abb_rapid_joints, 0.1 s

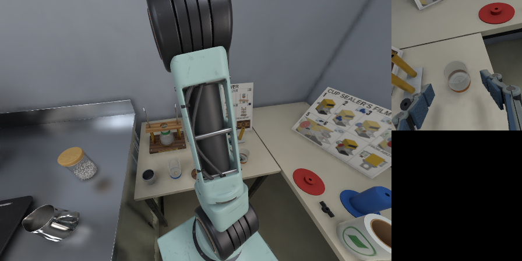R joints -3 21 -20 144 -75 41 -25, 257 -277 112, -16 -71 -69, -98 22 1, 86. Torso joints 281. Base. Camera -9 96 669, 61 -34 -71, -48 -88 0
MoveAbsJ [-3.0,21.0,-20.5,144.2,-74.6,40.8,-24.7], vmax, fine, tool0;
g_MoveTo 86.0;
Set_torso [280.9];
Set_base [0.0,0.0,0.0];

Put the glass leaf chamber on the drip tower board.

MoveAbsJ [-2.8,21.6,-21.0,144.6,-76.2,40.6,-23.5], vmax, fine, tool0;
Set_base [-0.1,-0.1,0.0];
